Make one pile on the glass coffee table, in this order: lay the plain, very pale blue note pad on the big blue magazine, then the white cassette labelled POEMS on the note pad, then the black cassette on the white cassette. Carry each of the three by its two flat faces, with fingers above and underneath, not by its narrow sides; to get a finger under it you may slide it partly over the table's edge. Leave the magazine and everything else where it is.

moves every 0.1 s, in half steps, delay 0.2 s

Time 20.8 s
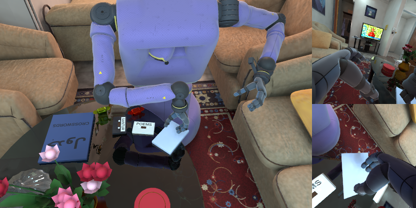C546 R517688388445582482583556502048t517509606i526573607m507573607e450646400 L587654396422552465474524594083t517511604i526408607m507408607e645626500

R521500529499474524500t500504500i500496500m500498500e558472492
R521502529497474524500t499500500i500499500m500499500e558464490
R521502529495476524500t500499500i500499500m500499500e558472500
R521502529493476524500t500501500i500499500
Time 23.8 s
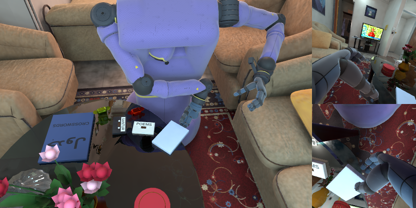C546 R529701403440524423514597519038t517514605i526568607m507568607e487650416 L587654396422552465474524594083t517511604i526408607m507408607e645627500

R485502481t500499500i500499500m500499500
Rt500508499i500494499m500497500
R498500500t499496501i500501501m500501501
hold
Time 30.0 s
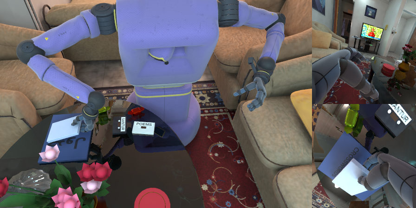C546 R413687390409541494541591503009t517529604i526554605m507554605e386611416 L587654396422552465474524594083t517511604i526408607m507408607e645626500

R500518500501500480500t503526488i500482492m500491497
R496514502501500476500t502522490i500484493m500493497
R494516502501500476500t501515494i500488495m500494498
R496516502501500476500t500505499i500495498m500497499
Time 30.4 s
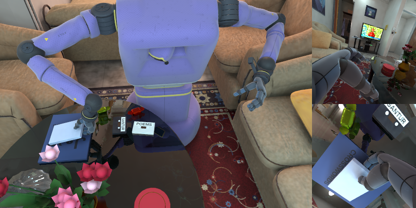C546 R414691390415552494552586504009t517530604i526555606m507555606e385612418 L587654396422552465474524594083t517511604i526408607m507408607e645626500

R496514502503500476500t500497501i500499499m500499499
R496510502503500474500t500496501i500500499m500500499
R498506502501500474500t500498500i500498498m500498498
R502500502501500476500t500499500i500500499m500500499
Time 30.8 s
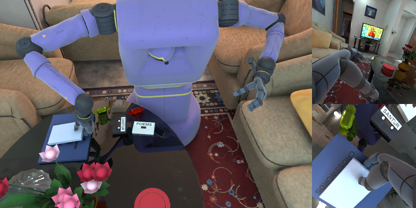C546 R413694390425566495565576505015t517528604i526558607m507558607e381611424 L587654396422552465474524594083t517511604i526408607m507408607e645626500

R504500500501500476500t500496500i500503499m500503499
R504500500501500474500t501495500i500503499m500503499
R502500502503500476500t501492500i500506499m500506499
R504500502503500478500t501492501i500505500m500505500
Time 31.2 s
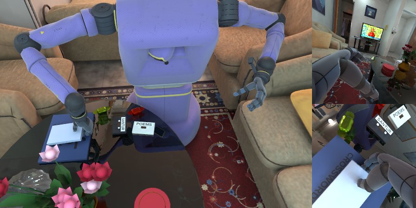C546 R414695390438578496578562505023t516523605i526561606m507561606e378610430 L587654396422552465474524594083t517511604i526408607m507408607e645626500

R506500502501500480500t500492501i500507500m500506500
R506500502501500486500t500496501i500503501m500503501
R504500502500500492500t500496500i500502500m500502500
R506498500500500496500t500498500i500501500m500501500
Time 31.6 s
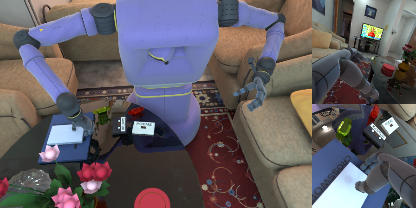C546 R415695390450586497586550506036t517515605i526567606m507567606e376610435 L587654396422552465474524594083t517511604i526408607m507408607e645626500

R508498502t500496500i500503500m500503500
R508498502
R506498502t500497500i500503500m500503500
hold
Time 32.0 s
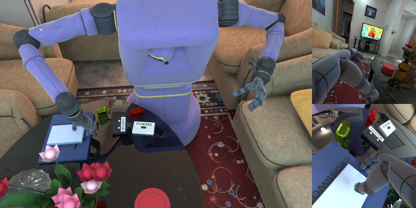C546 R417694391453588497588547506044t517510606i526570606m507570606e376609435 L587654396422552465474524594083t517511604i526408607m507408607e645626500

hold
hold
R504476500
R510450502500498498500i500499500m500499500
R524442505502488494500
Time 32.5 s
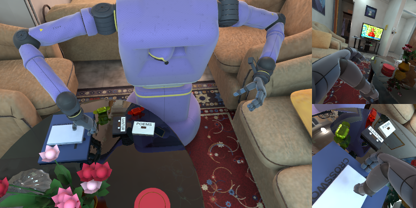C546 R417694391453588497588547506048t517508606i526572606m507572606e376609435 L587654396422552465474524594083t517511604i526408607m507408607e645626500

R538452508506478492500t500502500e502486488
R546472508508470490500t500506500i500497500m500499500e511490470
R548488508510466488500t500501500i500499500m500500501
R548496510510466488500t500505500i500496500m500498500
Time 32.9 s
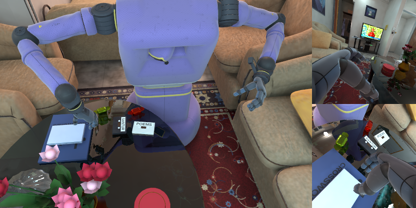C546 R421684391456590495589544512048t517508606i526572606m507572606e375607436 L587654396422552465474524594083t517511604i526408607m507408607e645626500

R548500510510466490500t499500500i500499500m500499500
R548500508512466493500t500504500i500497500m500498500
R548498508512466493500t500499500i500499500m500499500
R548498508512466493500t500504500i500497500m500498500
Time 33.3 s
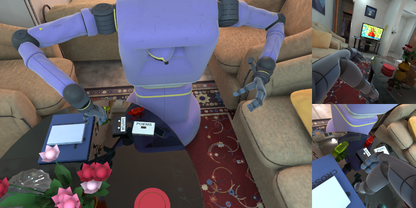C546 R434681393466594492585534541041t517513606i526570607m507570607e379607428 L587654396422552465474524594083t517511604i526408607m507408607e645626500

R546500508512468493500t500499500i500499500m500499500e534500449
R546500508514468495500t500504500i500497500m500498500
R548500508514466497500t500499500i500499500m500499500
R548500508514466497500t500504500i500497500m500498500
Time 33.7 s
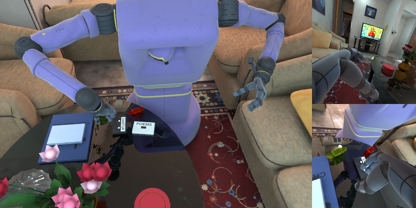C546 R443680394472596493574526562038t517514606i526568607m507568607e385608418 L587654396422552465474524594083t517511604i526408607m507408607e645626500

R546500508514466497500t499500500i500499500m500499500
R546500508514466499500t499500500i500499500m500499500
R548500508514466501500t500501500i500499500
R548500506514466501500t501500500m500499500
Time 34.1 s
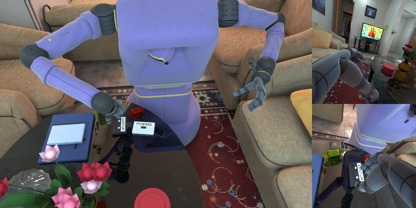C546 R455680396477597497554515583034t517516606i526566607m507566607e395610407 L587654396422552465474524594083t517511604i526408607m507408607e645627500

R546500506514466501500e568506459
R546500508514466503500t500504499i500497499m500498499e570504461
R546498508512466502500t499500500i500499500m500499500
R546500508512466504500t500505499i500496499m500498499
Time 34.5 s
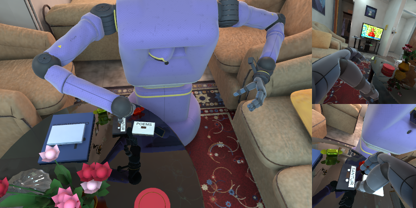C546 R465680397477597502530505595033t517516606i526565607m507565607e409612397 L587654396422552465474524594083t517511604i526408607m507408607e645626500

R546500508512466506500t500501500i500498500m500498500
R544500508512468506500t501505500i500497500
R540500506510472504500t500498501i500501501m500501501
R526500505506480502500t500505499i500497499m500499500
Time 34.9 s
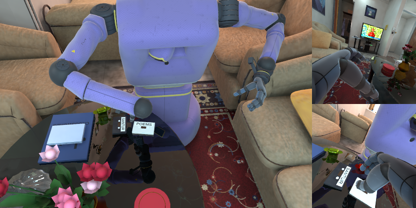C546 R476679399472596505504496600027t517519605i526562606m507562606e425615390 L587654396422552465474524594083t517511604i526408607m507408607e645627500

R512502504502490502500t500498500i500500501m500500501
R504502502
R500502500500500500500i500501500m500501500
hold
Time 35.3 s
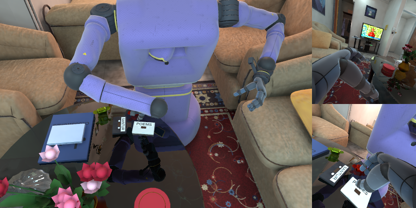C546 R482679400469595505488491599024t517522605i526561606m507561606e436617388 L587654396422552465474524594083t517511604i526408607m507408607e645627500

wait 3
R498502502
hold
hold
R476516503e484498503
R452534502e468504507
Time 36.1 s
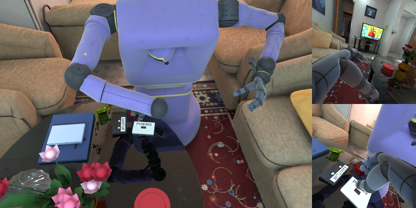C546 R482679400469595506488490599027t517519605i526562606m507562606e436617388 L587654396422552465474524594083t517511604i526408607m507408607e645626500

R440552502
R442564504
R464568505
R488566502
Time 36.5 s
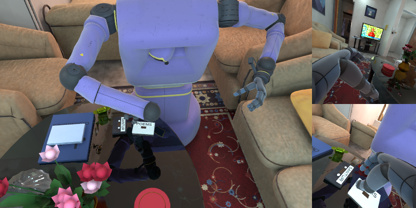C546 R475684400469595505489490599028t517519605i526562606m507562606e430618390 L587654396422552465474524594083t517511604i526408607m507408607e645626500

R512544496500496500500
R526518491500490500500
R537504487500480500500e554500490
R541502484500474500500e563496489
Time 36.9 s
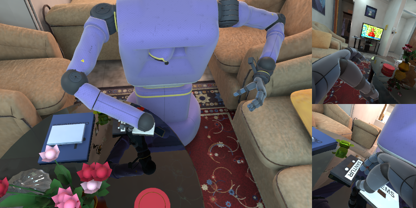C546 R470699400468595506488490599028t517519605i526562606m507562606e430626392 L587654396422552465474524594083t517511604i526408607m507408607e645627500

R547502482498468500500e568498493
R553502484498464498500e574502497
R557500488500464498500e574502501
R554500492500466500500e572502503
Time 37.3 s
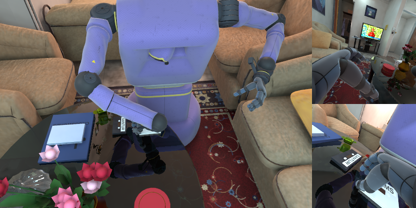C546 R479699396468595499469490595028t517519605i526562606m507562606e443626390 L587654396422552465474524594083t517511604i526408607m507408607e645627500

R546500498500472500500
R536500499498478500500
R522502501498486500500
R512502502500494500500
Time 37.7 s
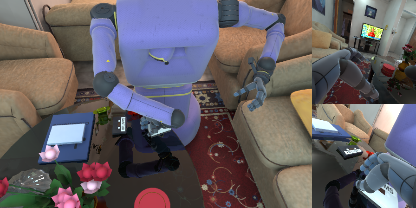C546 R490699394469595493449490585028t517519605i526562606m507562606e458627390 L587654396422552465474524594083t517511604i526408607m507408607e645627500

hold
hold
hold
R512502502500492500500
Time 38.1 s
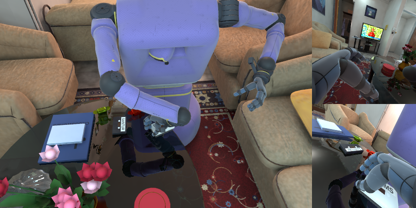C546 R494699393470595490441490580028t517519605i526562606m507562606e462627391 L587654396422552465474524594083t517511604i526408607m507408607e645626500

R524500505500486500500e522516511
R526500505500486500500e517522513
R516498503500490500500e512516508
R504478500e494506502
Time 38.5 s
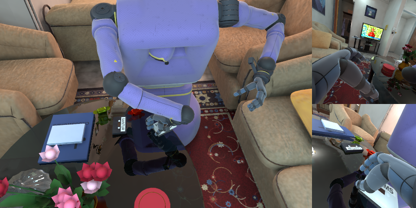C546 R498699394471595488436490576028t517519605i526562606m507562606e465628392 L587654396422552465474524594083t517511604i526408607m507408607e645626500

R494456498498500498500e476492493
R498454502494510492500e475474485
R508462508491520488500t500499500e479462483
R513476513489526486500e481474487
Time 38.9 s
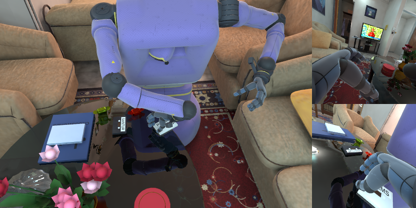C546 R499694394472595487434491574028t517519605i526562606m507562606e463630393 L587654396422552465474524594083t517511604i526408607m507408607e645626500

R515492515487530485500i500501500m500501500e478490493
R515500515485530485500t500499500
R515498515483528485500t500499500i500501500m500501500
R515500517483528485500
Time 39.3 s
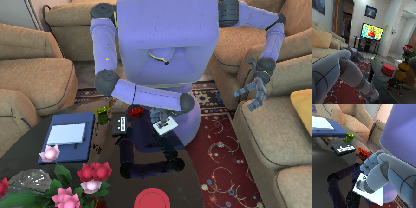C546 R502689396479596482451506587029t517518605i526563606m507563606e458625390 L587654396422552465474524594083t517511604i526408607m507408607e645626500

R515500517483528487500t500499500i500501500m500501500
R515500515483528487500
R517502515482528489500t500498500i500501500m500501500
R517502517480528491500
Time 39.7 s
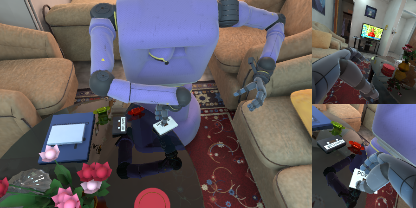C546 R506688399484595473472522593031t517517605i526564606m507564606e454625389 L587654396422552465474524594083t517511604i526408607m507408607e645626500

R517500517478528491500i500501500m500501500
R517500515478528493500
R517500515478528493500t500499500i500501500m500501500e508492498
R517500517478528495500
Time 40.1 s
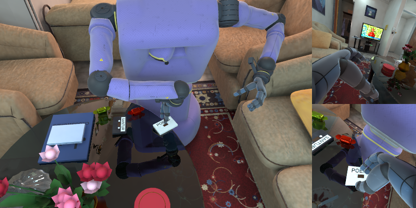C546 R510688402483591462494538592033t517516605i526565606m507565606e452625389 L587654396422552465474524594083t517511604i526408607m507408607e645626500

R517500517478528497500t500499500i500501500m500501500
R519502515478528499500
R519502515478528499500t500499500i500501500m500501500
R519500517478528501500
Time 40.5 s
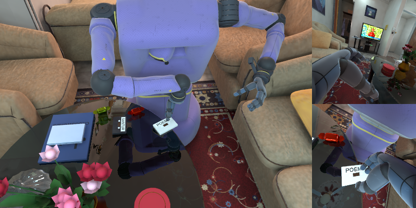C546 R514687404478585453512550585034t517515605i526565606m507565606e455624389 L587654396422552465474524594083t517511604i526408607m507408607e645626500

R519500517476528503500t500498500i500501500m500501500e536510509
R519502515476528505500t500499500i500501500m500501500e535524515
R521502515478528505500t500499500i500501500m500501500e535532519
R521502515478526507500i500501500m500501500e539534522
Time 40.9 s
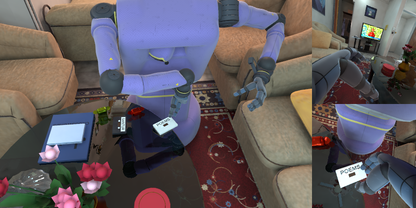C546 R519687408464574444530566569037t516514605i526566606m507566606e463625391 L587654396422552465474524594083t517511604i526408607m507408607e645626500

R519504515480526509500t500499500i500501500m500501500e541536526
R519510513480528509500e539538532
R518518511480528511500e539538536
R514532509479526513500e536542540
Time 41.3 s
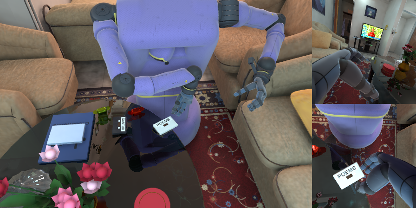C546 R523688410447563443538578550039t516513605i526567606m507567606e471633396 L587654396422552465474524594083t517511604i526408607m507408607e645627500

R510544506481526513500e532546543
R508552504483524513500e528548547
R504554502487522513500e524546549
R500538502492514510500e515534537
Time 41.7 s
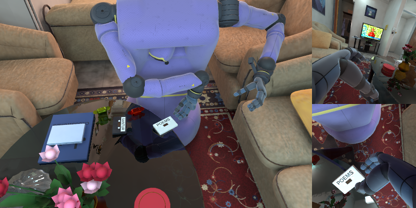C546 R525695412430548448538588530039t516513605i526568606m507568606e479642405 L587654396422552465474524594083t517511604i526408607m507408607e645626500

R500518502496506504500e505518518
Re502506506
hold
hold
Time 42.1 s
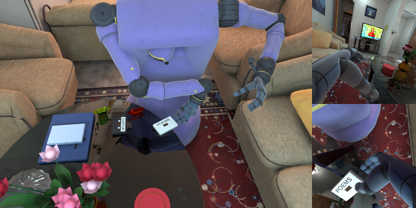C546 R525701412422541452534591522039t516513605i526568606m507568606e483650413 L587654396422552465474524594083t517511604i526408607m507408607e645627500

hold
R484504491t501503500i500498500m500499500e482510497
R471504483t501510499i500494499m500497500e466518495
R465504481t500503500i500498500m500499500
R469502483t501514498i500490498m500494499
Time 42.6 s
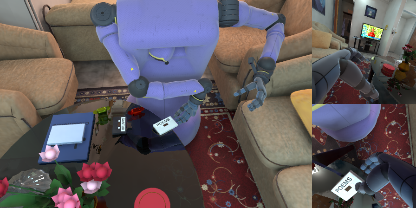C546 R524701411422541452535591522038t516513605i526567606m507567606e481651413 L587654396422552465474524594083t517511604i526408607m507408607e645627500

R480502489t500499500i500498500m500498500
Rt500507499i500494499m500497500
Rt499494501i500501501m500501501
Rt500496501
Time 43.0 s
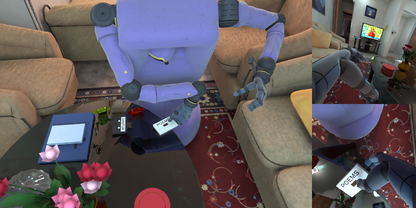C546 R518702408422541452535591522023t517523605i526562606m507562606e475653411 L587654396422552465474524594083t517511604i526408607m507408607e645627500

Rt500501500i500498500m500499500
Rt500503500i500496500m500496500
Rt501510498i500493498m500496499
Rt500501500i500497500m500497500
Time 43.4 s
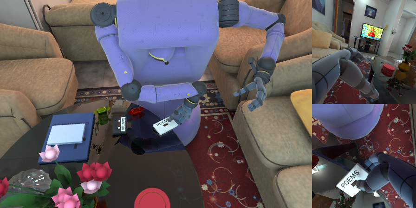C546 R518702408422541452535591522026t517520605i526562606m507562606e475653411 L587654396422552465474524594083t517511604i526408607m507408607e645627500

Rt501509498i500493498m500497499
Rt499496501i500501501m500501501
Rt500506499i500495499m500498500
Rt499495501i500502501m500501501
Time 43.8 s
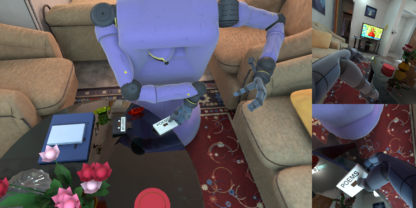C546 R518702408422541452535591522014t517526604i526556606m507556606e475653411 L587654396422552465474524594083t517511604i526408607m507408607e645627500

Rt500507498i500494498m500497499
Rt501516495i500488495m500494498
R498500500t502521492i500485493m500492497
Rt503521491i500484493m500492497
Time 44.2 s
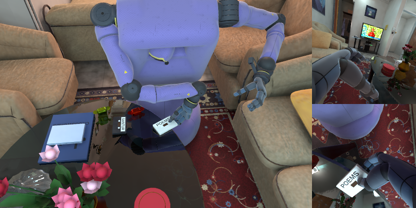C546 R518702408422541452535591522013t517527605i526556606m507556606e475653411 L587654396422552465474524594083t517511604i526408607m507408607e645627500

Rt504526487i500481490m500490496
Rt504528486i500479489m500489496
Ri500478489m500488496
R500498502t504528485i500478488m500488495
R498476502t504529485e500486488
R496452500e501460468
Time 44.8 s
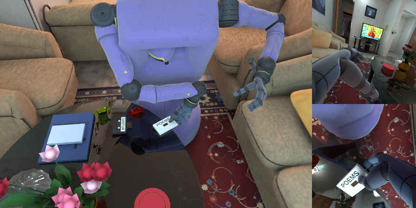C546 R518702408422541452535591522006t517531604i526553606m507553606e475653411 L587654396422552465474524594083t517511604i526408607m507408607e645627500

R488432498500502500500i500479489e498434448
R474426497500504500500e488422441
R442442492500508500500e458438446
R414466486500512500500e426458453
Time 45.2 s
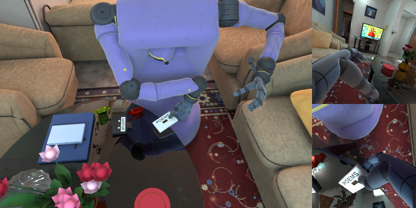C546 R517692407422541452535591522006t517530604i526552605m507552605e475645404 L587654396422552465474524594083t517511604i526408607m507408607e645627500

R399484482500512500500e412456456
R393492482500514500500e412438458
R393494484500514500500e409440468
R393494484500514502500e401460484
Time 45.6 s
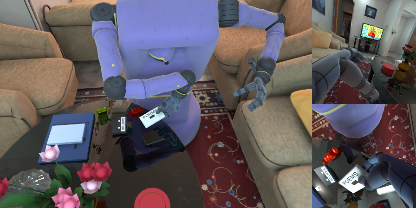C546 R504683405420542457537591520006t517530604i526552605m507552605e461633393 L587654396422552465474524594083t517511604i526408607m507408607e645626500

R393496484502514500500e394474498
R395496484502514500500
R395496484500514500500
R395494482500514500500
